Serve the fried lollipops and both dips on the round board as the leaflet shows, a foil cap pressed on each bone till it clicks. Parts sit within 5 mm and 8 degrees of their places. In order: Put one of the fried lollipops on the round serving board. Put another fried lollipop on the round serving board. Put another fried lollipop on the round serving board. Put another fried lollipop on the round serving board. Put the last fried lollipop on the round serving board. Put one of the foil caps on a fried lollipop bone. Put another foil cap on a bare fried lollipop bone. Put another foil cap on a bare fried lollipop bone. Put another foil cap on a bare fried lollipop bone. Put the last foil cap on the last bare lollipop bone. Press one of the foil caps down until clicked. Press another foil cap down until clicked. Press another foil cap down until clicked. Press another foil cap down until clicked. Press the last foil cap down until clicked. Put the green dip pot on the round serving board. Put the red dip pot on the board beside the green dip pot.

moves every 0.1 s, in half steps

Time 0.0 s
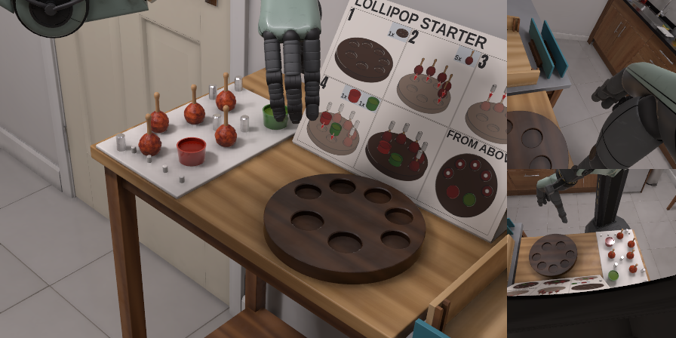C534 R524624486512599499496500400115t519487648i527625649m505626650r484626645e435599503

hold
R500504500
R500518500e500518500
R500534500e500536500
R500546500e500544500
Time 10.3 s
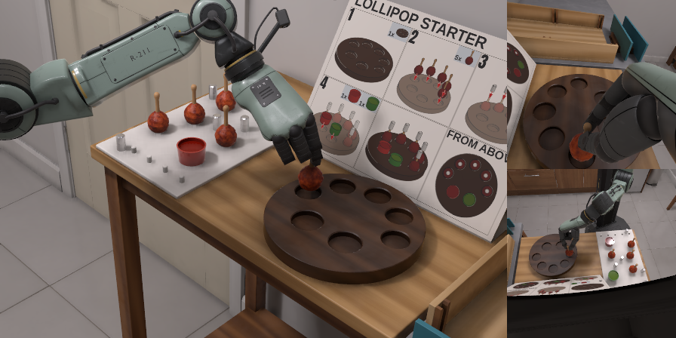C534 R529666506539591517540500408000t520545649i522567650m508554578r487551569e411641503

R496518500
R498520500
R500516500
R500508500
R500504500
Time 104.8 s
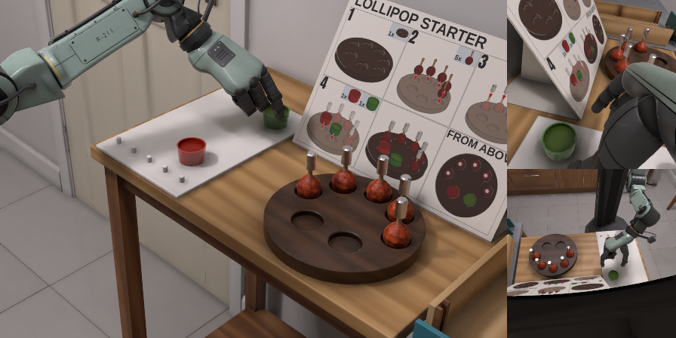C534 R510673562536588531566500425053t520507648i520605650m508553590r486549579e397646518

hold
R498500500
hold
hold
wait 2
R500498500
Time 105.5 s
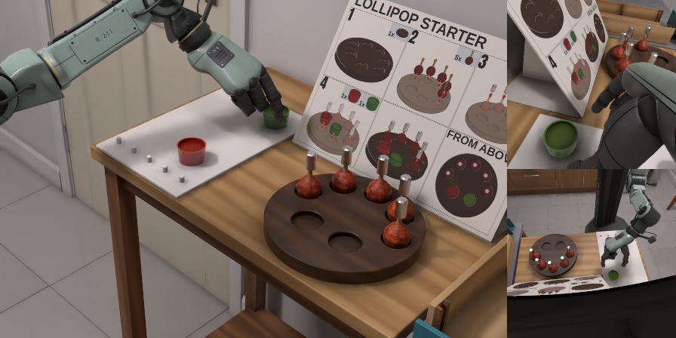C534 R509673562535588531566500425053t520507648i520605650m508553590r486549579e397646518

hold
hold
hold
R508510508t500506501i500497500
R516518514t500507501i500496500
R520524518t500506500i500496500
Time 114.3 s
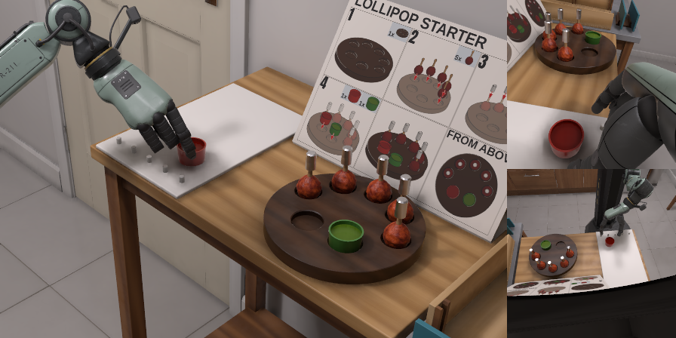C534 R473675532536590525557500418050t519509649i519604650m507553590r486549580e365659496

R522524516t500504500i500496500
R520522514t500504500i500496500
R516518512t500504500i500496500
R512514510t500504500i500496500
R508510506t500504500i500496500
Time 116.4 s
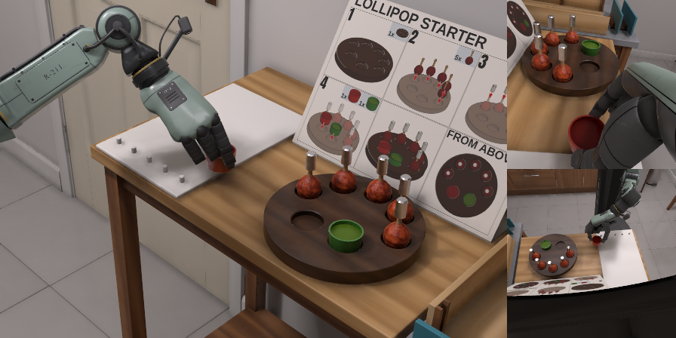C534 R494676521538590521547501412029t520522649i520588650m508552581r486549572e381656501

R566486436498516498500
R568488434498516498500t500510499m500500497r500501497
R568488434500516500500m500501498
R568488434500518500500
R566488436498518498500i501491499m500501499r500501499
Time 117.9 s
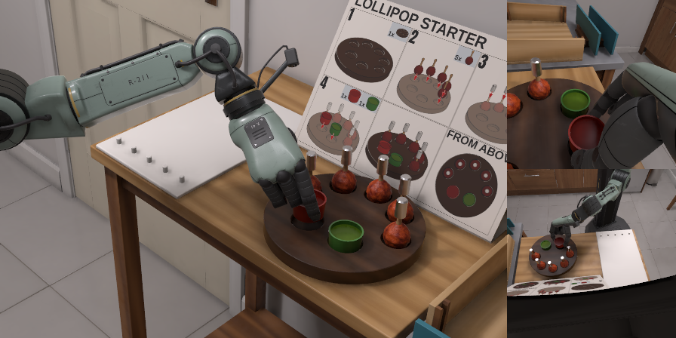C534 R527675487543590509520500402030t519522649i520588650m508554576r486552568e410643498

R498512500
R498516500
R498518500
R500514500
R500510500
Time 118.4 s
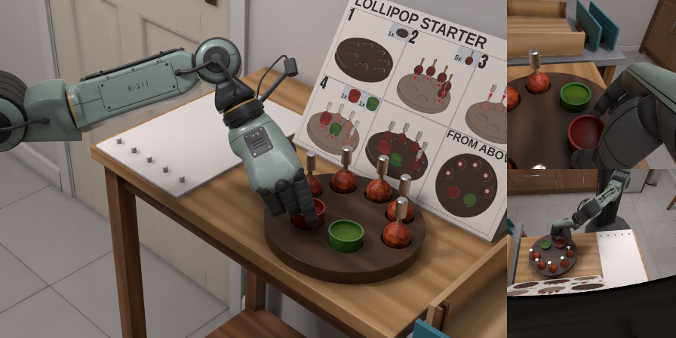C534 R527679487543590509520500402030t519522649i520588650m508554576r486552568e409643498

hold
hold
hold
R500502500t501508499i501493499
Rt500503500i500498500
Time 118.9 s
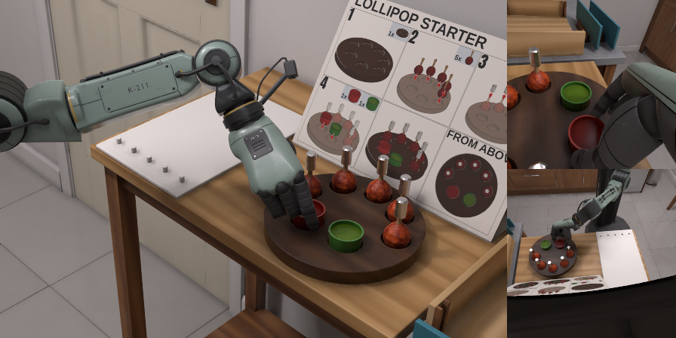C534 R527679487543590509520500402030t519522649i520588650m508554576r486552568e409643498

R500502500t500499500i500501500
R500504500
R500502500t500499500i500501500
R498496500t500499500
R486486498t500497500i500503500
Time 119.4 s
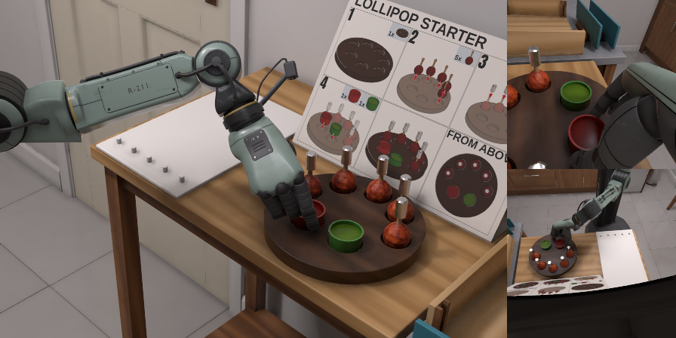C534 R527680487543590509520500402033t519520649i519590650m508554576r486552568e409644498

R472472496t500494500i500507500m500499504r500499503
R460452496t500492500i500510500m500499508r500498507
R452436498t500490500i500511500m500498509r500497508
R450426500t500490500i500510500m500500507r500498508
R452422502t500489500i500510500m500500505
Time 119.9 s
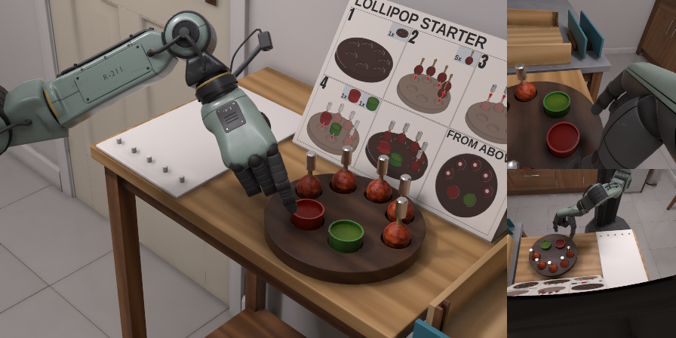C534 R516665486543590509520500402049t519509649i519603650m508552585r486548576e403647497

R454422504t501489500i500510500m500501504r500500503
R456426504t500489500i500511500
R464442502t500489499i500511499r500500501
R476458502t500489498i500510498
R488478502i500507498
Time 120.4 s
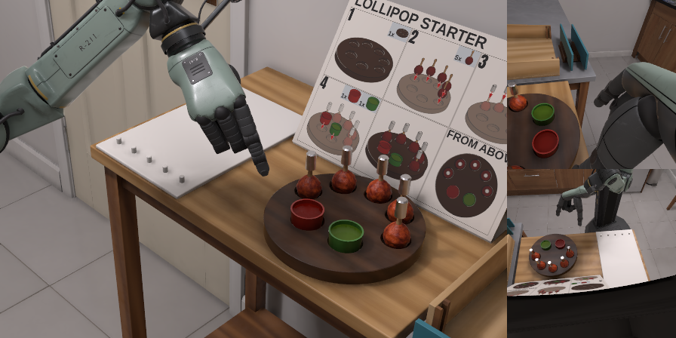C534 R505648487543590509520500402076t519492648i519620650m508553589r486548579e402648498

hold
Rt500498500
hold
hold
hold
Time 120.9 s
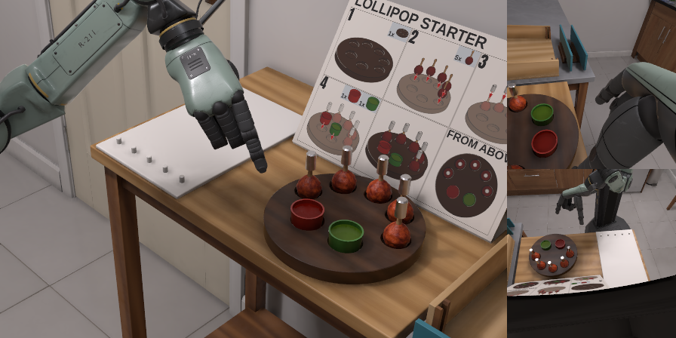C534 R505647487543590509520500402083t519487647i519624648m508553589r486548580e402648498

hold
hold
hold
hold
hold
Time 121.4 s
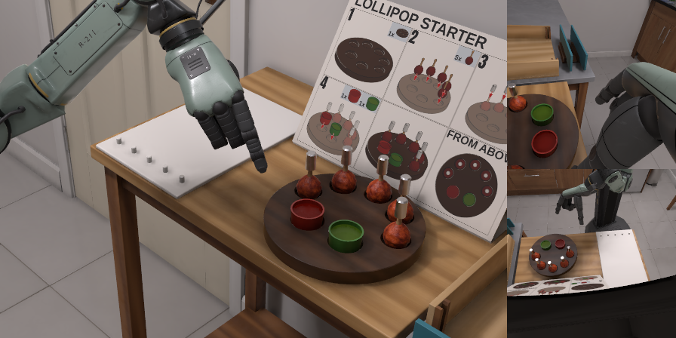C534 R505647487543590509520500402082t519487648i519624648m508553589r486548580e402648498

hold
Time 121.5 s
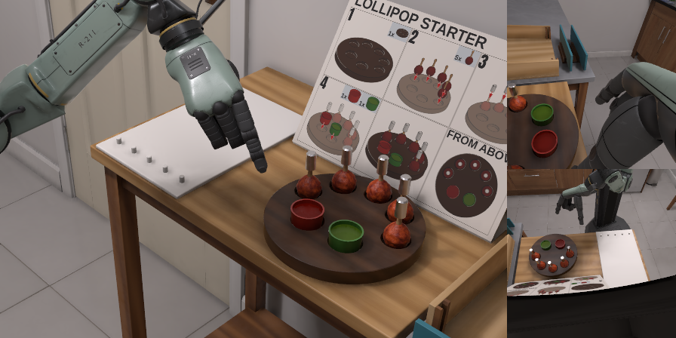C534 R505647487543590509520500402082t519487648i519624648m508553589r486548580e402648498

hold
hold
hold
hold
hold
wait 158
done
